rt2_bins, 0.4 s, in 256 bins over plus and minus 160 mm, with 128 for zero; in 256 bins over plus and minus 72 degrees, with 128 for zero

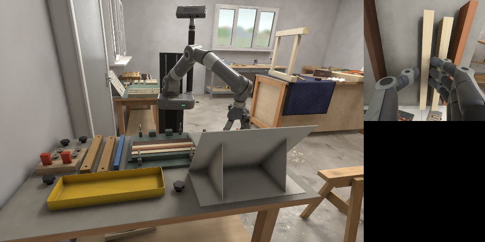R 647 353 898, -1 5 -100, -15 99 5, 25, tips 0 -25 176, 30 24 178, 0 23 178, -30 23 178. Base. Camera 1546 -4 1353, -93 6 -37, 5 100 3

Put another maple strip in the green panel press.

0 128 127 116 128 128 128 213 128 128 128 128 128 128 128 128 128 128 128 128 128 128 128
